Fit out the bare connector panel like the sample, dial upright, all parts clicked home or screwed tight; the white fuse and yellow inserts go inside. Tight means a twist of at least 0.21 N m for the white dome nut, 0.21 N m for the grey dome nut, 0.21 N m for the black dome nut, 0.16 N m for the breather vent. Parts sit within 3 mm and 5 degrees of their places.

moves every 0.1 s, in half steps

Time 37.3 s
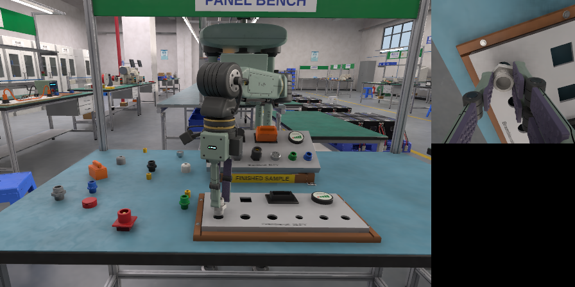C515 R501567385500600500533500595022e547514463

R500518500
R500520500500500500500
R499524501
R500524500
R500520500
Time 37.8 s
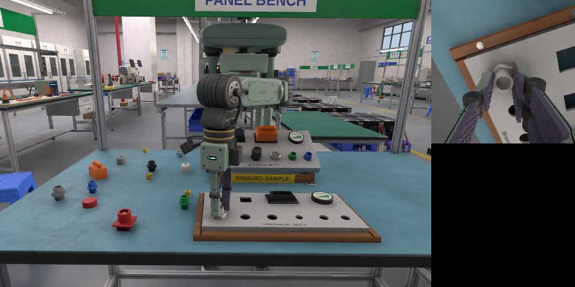C515 R501572386500600500533500594022e547517463

hold
hold
R499510499
R499500499
R500498500
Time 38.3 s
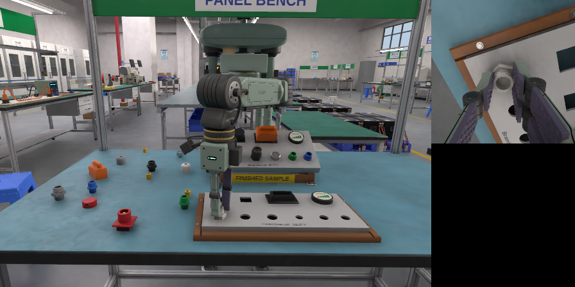C515 R501572386500600500533500594022e548516463

R500496500
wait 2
R499496499500500500510
hold
R499496501
hold
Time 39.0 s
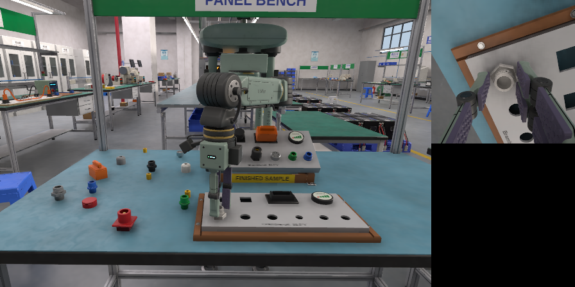C515 R501572385500600500533500594032e547516463

hold
hold
R499482501
R494464508
R475464532
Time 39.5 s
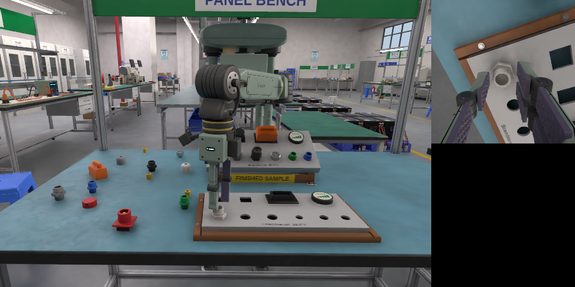C515 R500567387500600500533500594032e548514463

R456476555
R445486570
R439492579
R438496580
R437500579
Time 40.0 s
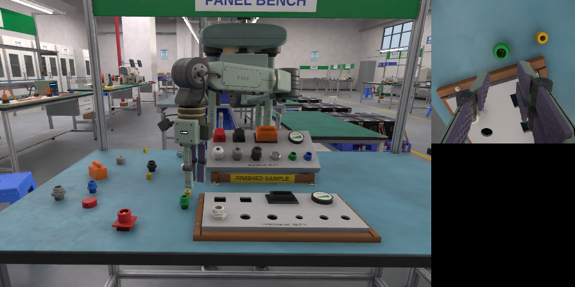C515 R484564407500600499533501594032e553511465

R434502581
R435502583
R437504581
R438506580
R438508580
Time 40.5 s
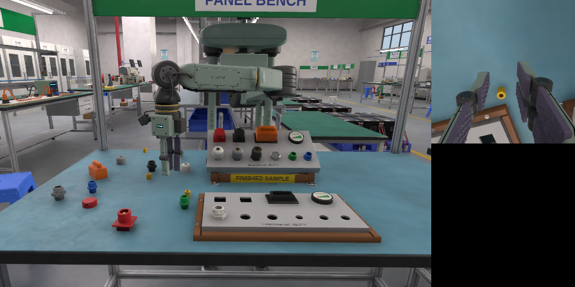C515 R467565429500600499533501594032e550509465

R437510579
R435512580
R438516577
R444518572
R453520561e465512495
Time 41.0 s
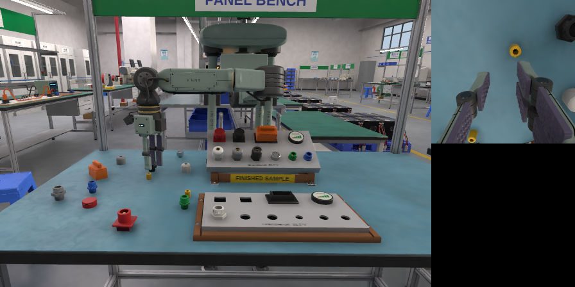C515 R450569449500600499533501594032e541509463

R468520541e476518495
R484518521e489514497
R494510508e496506498
hold
hold
hold
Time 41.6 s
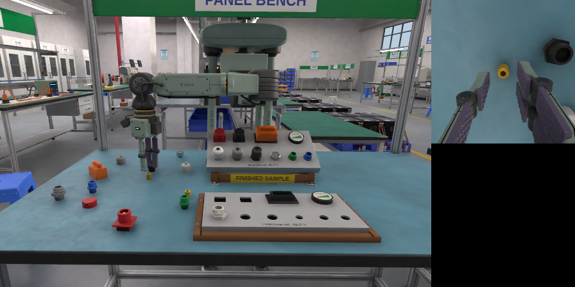C515 R447572454500600500533500594032e537512462

R500514500
R500528500
R500530500
R500524500
hold
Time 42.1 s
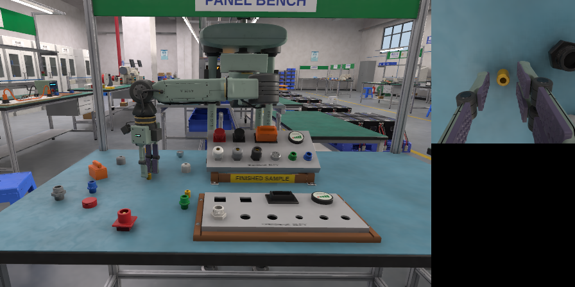C515 R447578454500600500533500594032e537515462

R501504499
hold
R500500500500500500468
hold
hold
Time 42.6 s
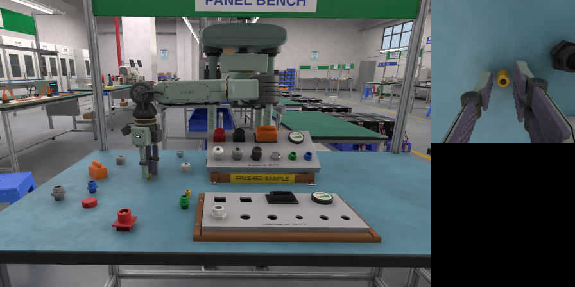C515 R447578453500600500533500594021e537515462

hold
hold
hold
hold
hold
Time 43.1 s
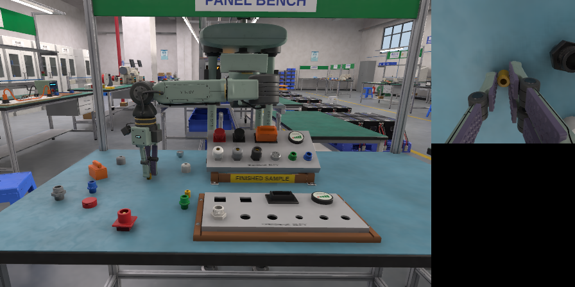C515 R447578453500600500533500594013e537515462

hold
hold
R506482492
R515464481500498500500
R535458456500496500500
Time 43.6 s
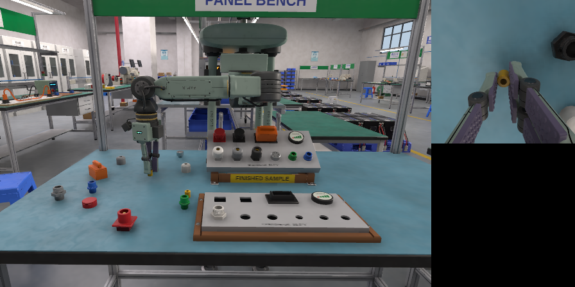C515 R449573451500600500532500595014e538513462

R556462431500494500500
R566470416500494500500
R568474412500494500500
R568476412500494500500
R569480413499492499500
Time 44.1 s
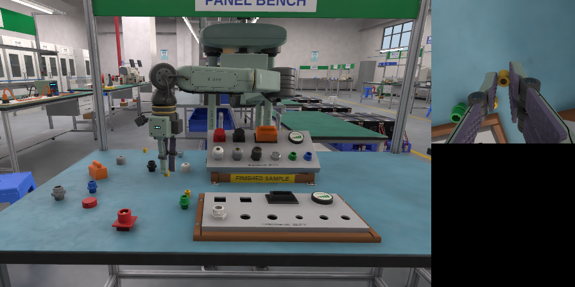C515 R467566428499600500527500596014e549510464

R569482413499492499500
R568484414499494499500
R568486414499494499500
R568488412499494499500
R568492412500494500500
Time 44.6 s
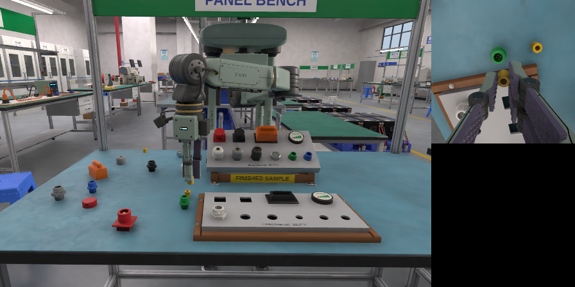C515 R486561404500600501521499598013e552509465

R568494412499494501500
R563500419497494500500
R556504428497494497500
R538510447
R519514471
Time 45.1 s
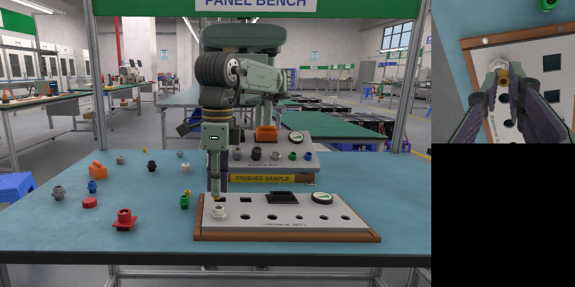C515 R500562387500600501516499599013e546511464

R507510488497500500500
hold
hold
hold
hold
R500510500
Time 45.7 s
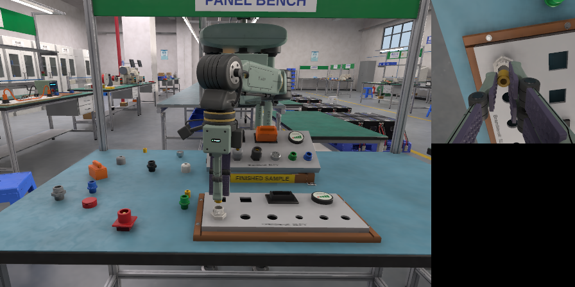C515 R501563385500600500516500599013e546512463

R500520500
R500520500
R500514500
R500512500
R500514500
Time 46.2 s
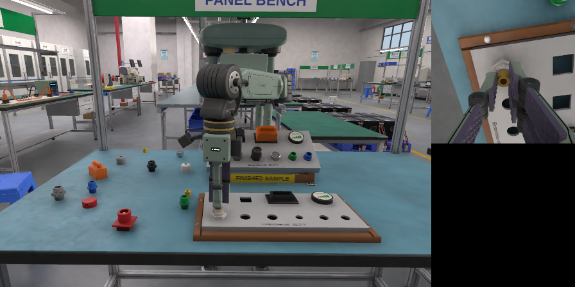C515 R501568385500600500517500599013e547514463

hold
hold
hold
R500500500500500500511
hold
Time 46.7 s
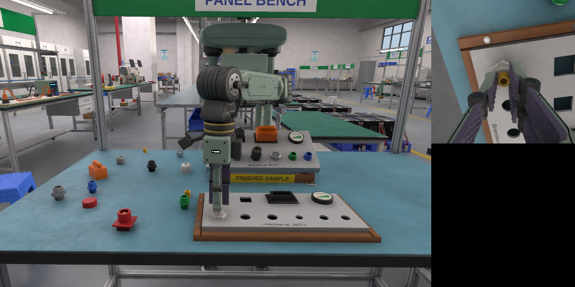C515 R501569385500600500516500599016e547514463

hold
hold
hold
hold
R498482504500498500522
R494464511500492500500
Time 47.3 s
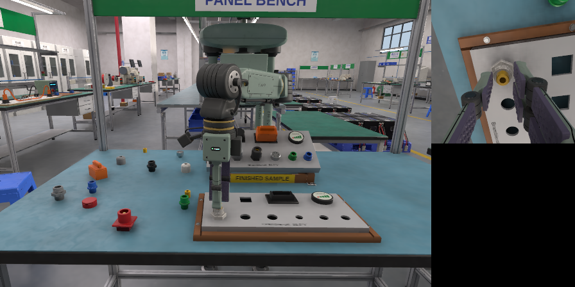C515 R501566386500600500515500599026e547514463

R479464539500482500500
R462476568500472500500
R456488585500466500500
R456492591501464501500
R457498595503462500500
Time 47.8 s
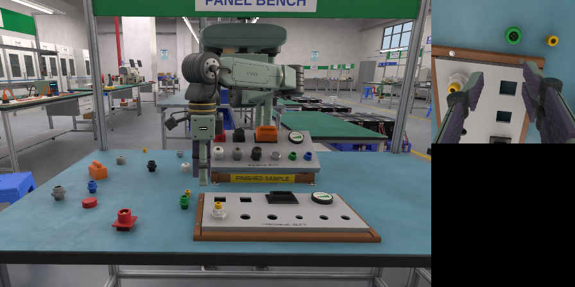C515 R491561406500600499487501599046e557508466

R459500596503462500500
R463502598503462500500
R466504598501464501500
R467506602501462501500
R471506604503462500500
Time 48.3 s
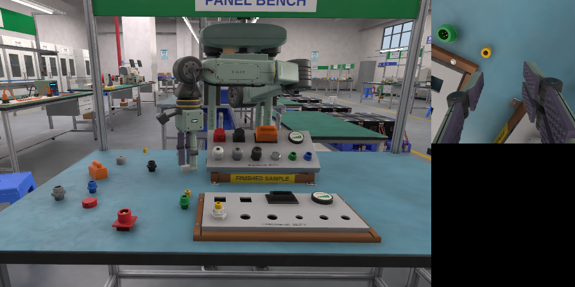C515 R481562433500600499453501588046e563504470

R476508603503462500500
R478510603501462501500e511494506
R483512601501462501500e508494506
R485516601503464500500
R489518593503466500500
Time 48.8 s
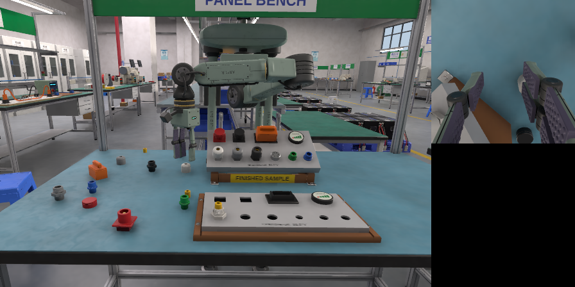C515 R476565458501600499428501569046e565501472

R492520582501470501500
R494520558501480501500
R498518532503492500500
R500512514503498500500
hold
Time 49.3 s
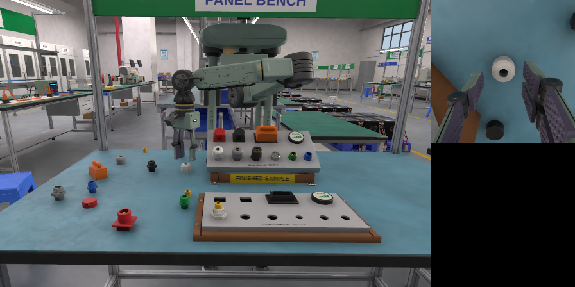C515 R475570471500600500418500557046e565500472

R500500500
hold
R499502499
R499516499
R497530500
R499536501
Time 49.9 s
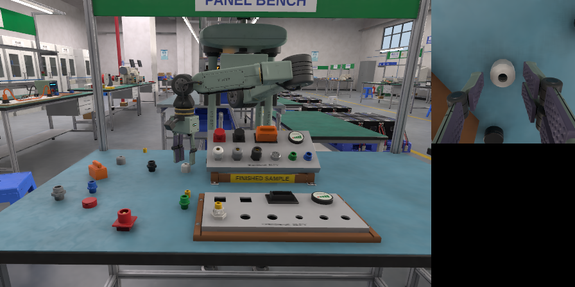C515 R475574471500600500418500557046e564501471

R500534500
R500528500
R500524500
R500514500
hold
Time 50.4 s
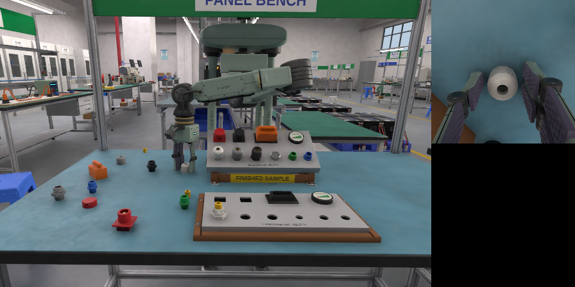C515 R475580471500600500418500557046e564504470

hold
R500500500500500500460
R500500500500500500460
R500500500500500500460
R500500500500500500461
hold
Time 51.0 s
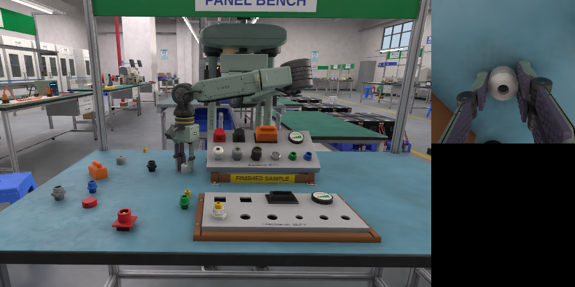C515 R475580471500600500418500557031e564504470

hold
hold
hold
hold
hold
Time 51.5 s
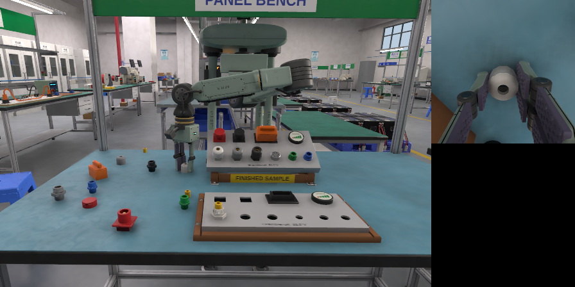C515 R475580471500600500418500557031e564504470

R500482494500496500500
R501466483500490500500
R504462458500480500500
R506468431500472500500
R508472415500466500500
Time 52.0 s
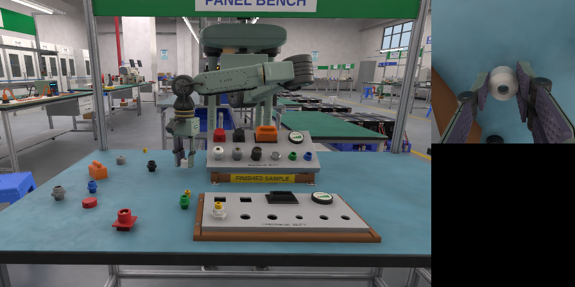C515 R475573462500600500411500545031e565501471

R510476411500464500500
R514480413499464499500
R517480410497464500500
R518482411497466500500
R523484410500466500500
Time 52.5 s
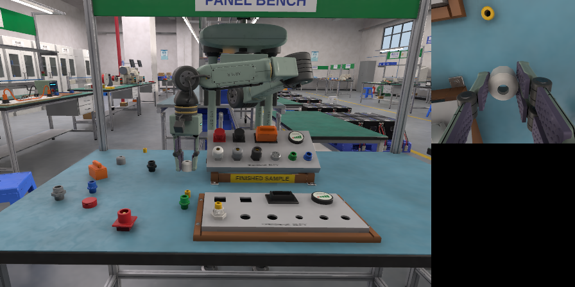C515 R479567440500600500401500516031e563500471

R523486413500464500500
R524486412497464500500
R528486413497466500500
R533488412499464499500
R534490413499464499500
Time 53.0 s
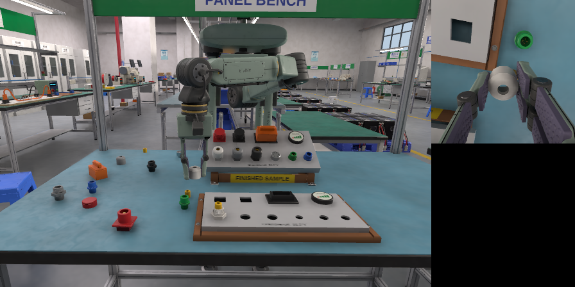C515 R487563414500600501402500480031e559500469

R535492415497464500500
R537494416497464500500
R539496419499466499500
R539500425499468499500
R535506437497474500500
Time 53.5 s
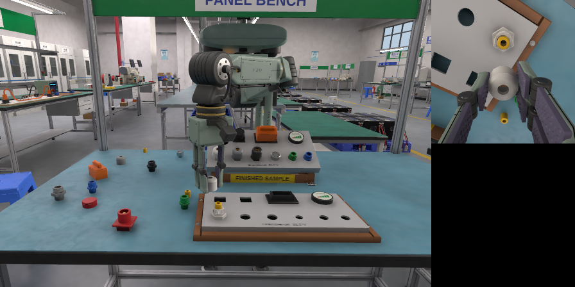C515 R498562392500600501414500449031e549504466

R524510455497482500500
R514514474
R506510489499498499500
hold
hold
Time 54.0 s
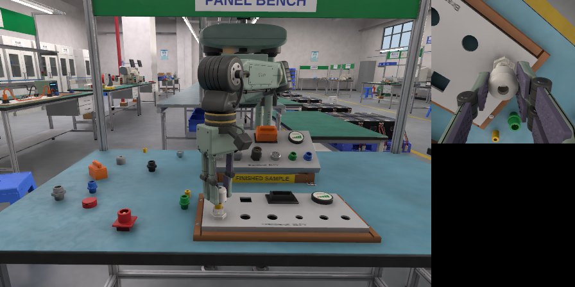C515 R502564385500600500418500442031e546506464

hold
R497514500500500500509
R496526498
R499526499
R500518500
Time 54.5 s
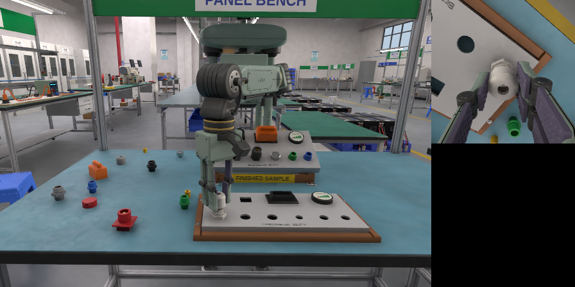C515 R501567385500600500418500442031e546508464

R500516500
R500516500
R501514499
hold
hold
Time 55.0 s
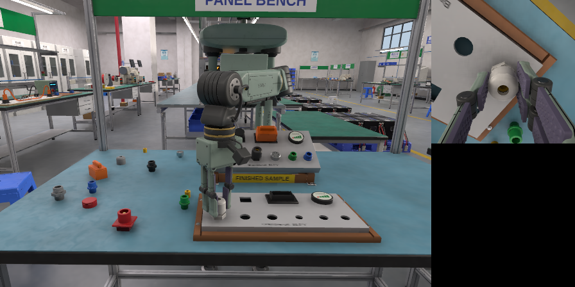C515 R501571385500600500418500442032e546510464

R500500500500542500500
R500500500500584500500
R500500500500598500500
R500500500500600500500
R500500500500600500500
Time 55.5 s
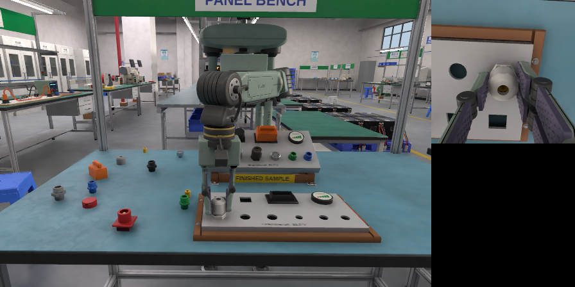C515 R501571385500600500400500506032e547511464

R500500500500602500500
R500500500500600500500
R500500500500602500500
R501500499500600500500
R501500499500598500500
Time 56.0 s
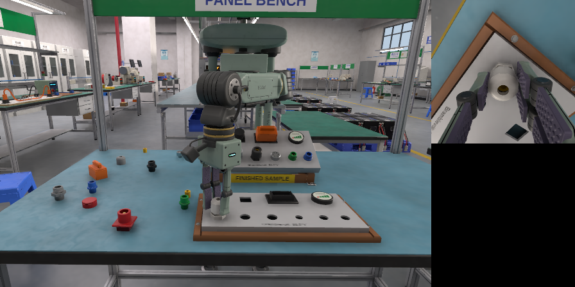C515 R501571385500600500439500580032e547512463

R501500499500600500500
R501500499500602500500
R501500499500600500500
R501500499500602500500
R501500499500600500500
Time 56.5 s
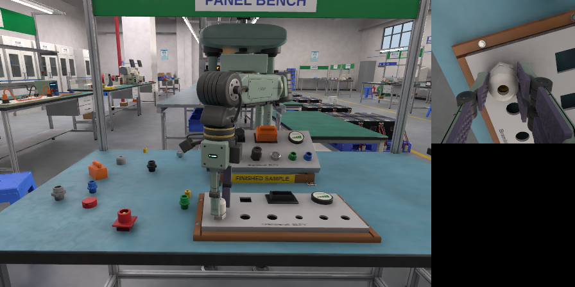C515 R501571386500600500529500596032e547514463

R501500499500602500500
R501500499500600500500
R501500499497598500500
R500500497497602500500
R500500497500602500500
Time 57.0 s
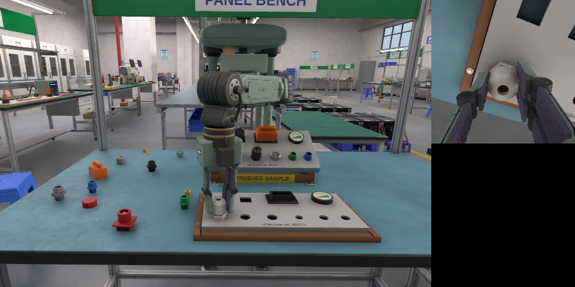C515 R501571386500600500597500523032e547515463

R500500497500600500500
R500500500500592500500
R500500500500558500500
R500500500500522500500
hold
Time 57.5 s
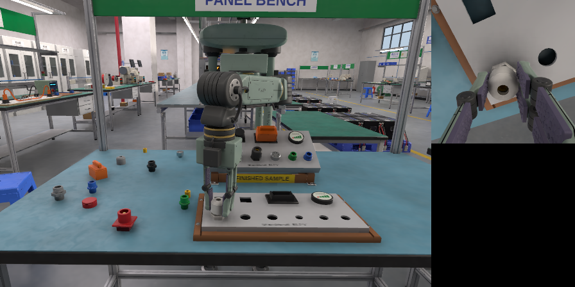C515 R501571385500600501592500461032e547515463

hold
R499500499500498500510
R499500499500488500507
R500500500500452500500
R501500501500416500500
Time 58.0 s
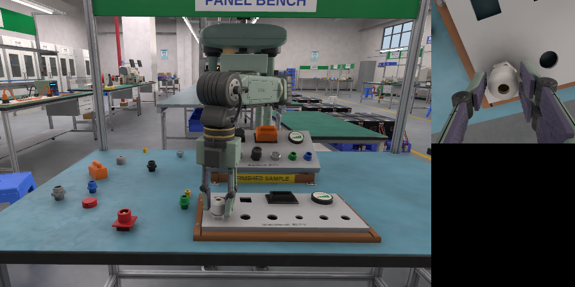C515 R501571385500600500597500476039e547515463

R500500500500402500500
R500500500500398500500
R500500500500396500500
R500500500500398500500
R500500500500398500500
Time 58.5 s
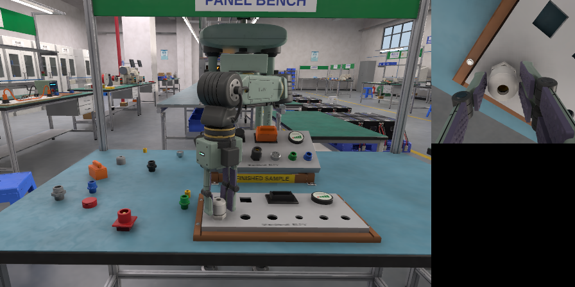C515 R501571385500600500582500557039e547514463

R500500500500396500500
R500498500500396500500
R500500500500398500500
R500500500500398500500
R500500500500398500500
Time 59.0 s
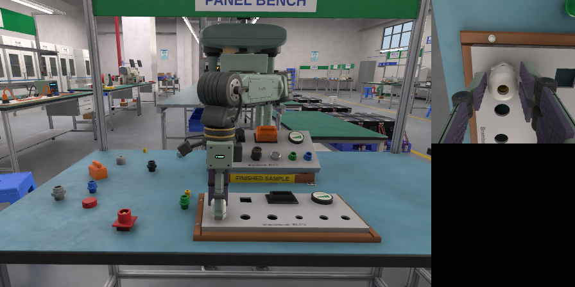C515 R501571385500600500489500599039e547513463

R500500500500396500500
R500500500500398500500
R500500500500396500500
R500500500500398500500
R500500500500396500500
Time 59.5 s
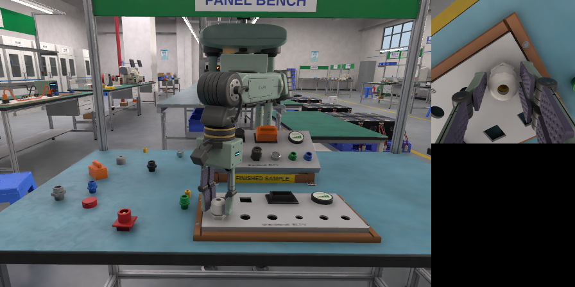C515 R501571385500600500411500546039e547512464

R500500500500398500500
R500500500500398500500
R500500500500396500500
R500500500500396500500
R500500500500396500500
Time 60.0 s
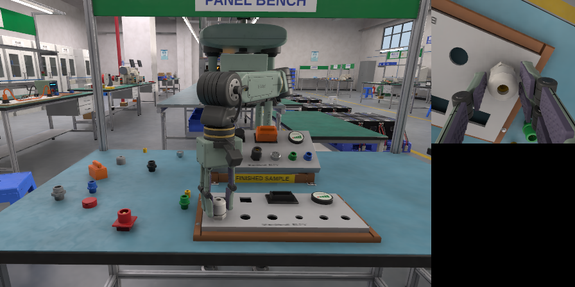C515 R501571385500600500407500463039e547511464

R500500500500396500500
R500500500500396500500
R500500500500398500500
R500500500500396500500
R500500500501396501500
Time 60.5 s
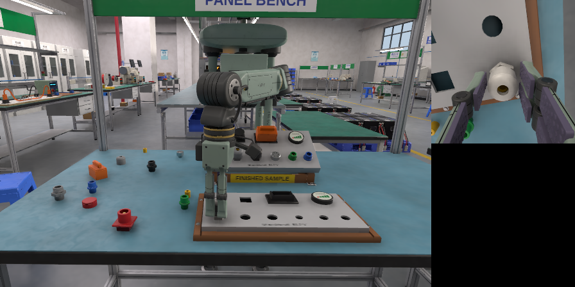C515 R501571385500600500488500401039e546509464

R500500500501396501491
R500502500500398500500
R499500501500406500500
R500500500500444500500
R500500500500490500500
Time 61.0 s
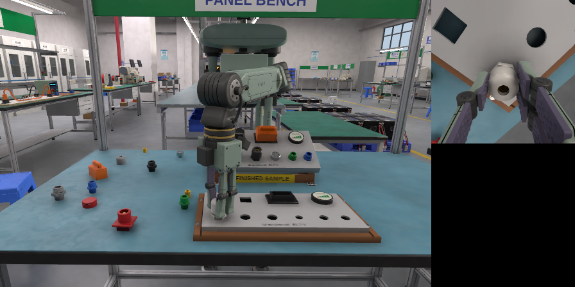C515 R501571385500600500565500424032e546507464

R500500500500544500500
R500500500500584500500
R500500500500600500500
R500500500500602500500
R500500500500606500500
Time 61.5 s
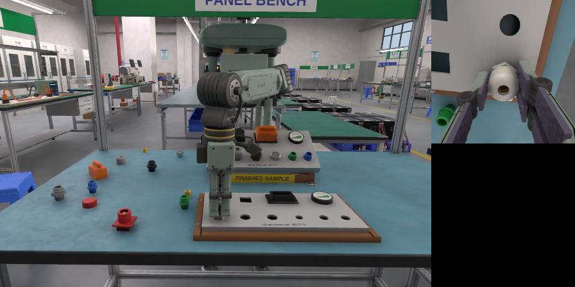C515 R501571385500600500511500401031e546509464

R500500500500604500500
R500500500499602501500
R500500500499604501500
R499500499500604500500
R499500499500606500500
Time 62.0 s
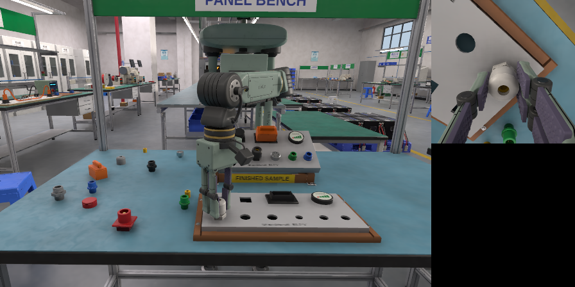C515 R501571385500600500418500443031e546511464

R500500500500606500500
R500500500500606500500
R500500500500604500500
R500500500500602500500
R500500500500604500500
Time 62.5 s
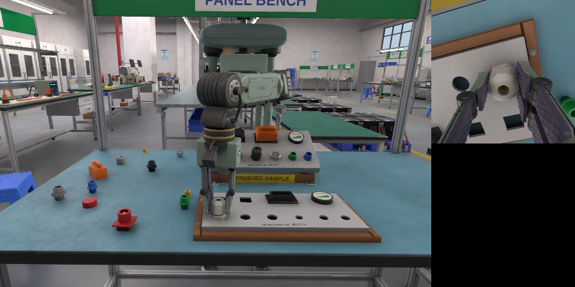C515 R501572385500600500407500536031e547512463

R500500500500604500500
R499500501500604500500
R499500501500604500500
R500500500501602501500
R500500500501604501500
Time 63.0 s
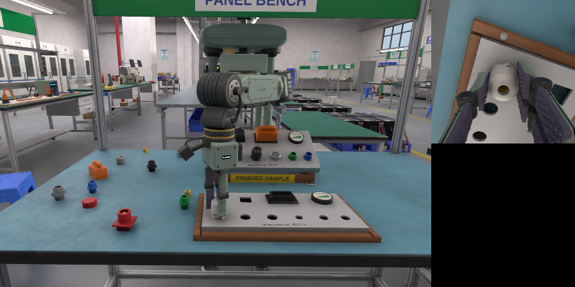C515 R501572385500600500478500597031e547514463

R499500501500604500500
R499500501500604500500
R500500500500602500500
R500500500500602500500
R500500500500604500500
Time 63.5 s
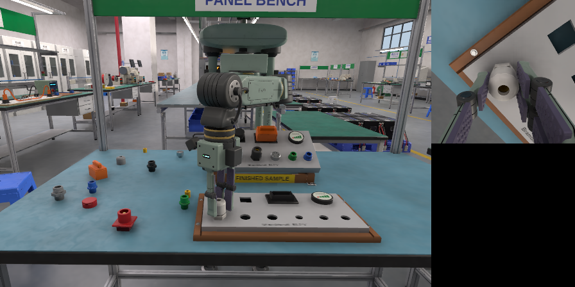C515 R501572385500600500568500574031e547515463

R500500500500604500500
R500500500500604500500
R500500500500604500500
R500500500500602500500
R500500500500594500500
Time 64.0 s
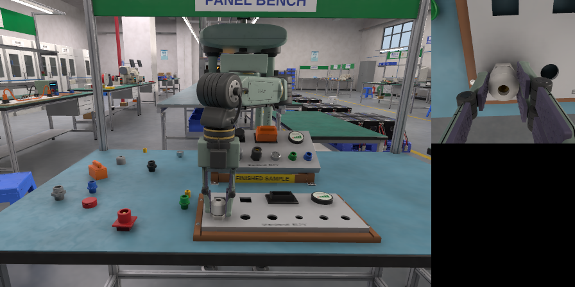C515 R501572385500600500599500485031e547516463

R500500500500560500500
R500500500500522500500
hold
hold
R500500500500496500508
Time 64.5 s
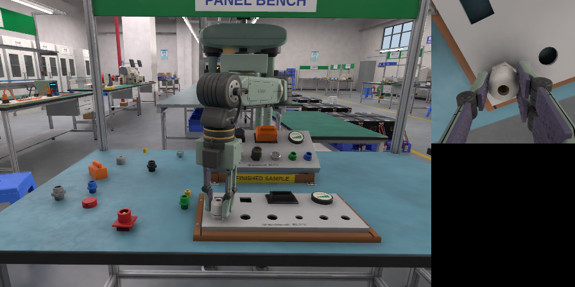C515 R501572385500600500591500459031e547516463

R500500500500488500500
R500500500500452500500
R500500500500416500500
R500500500500400500500
R500500500500398500500
